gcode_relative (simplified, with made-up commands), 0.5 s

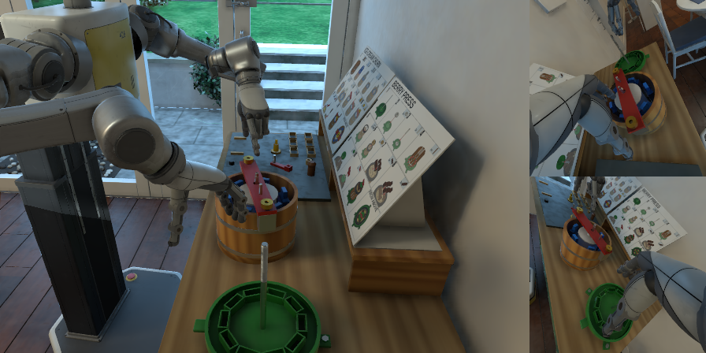R 461 -409 1056, 0 0 -100, 68 73 0, 104, tips 9 -10 133, 25 112 135, 6 113 135, -11 113 131. L 474 -14 1036, 0 0 -100, -46 89 0, 73, tips 9 10 133, 17 -111 134, 6 -47 80, -11 -44 72. Base. Camera 637 -931 1463, -11 86 -50, 99 14 2

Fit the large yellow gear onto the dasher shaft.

T1 G91 G1 X0.0 Y-0.4 Z-0.1
T2 G91 G1 X8.9 Y36.2 Z-6.9 A-0.3 B-0.1 C-5.7 S44.7
T2 M100 (thumb) 3.5 -15.3 0.3
T2 M100 (index) 0.5 16.5 -0.3
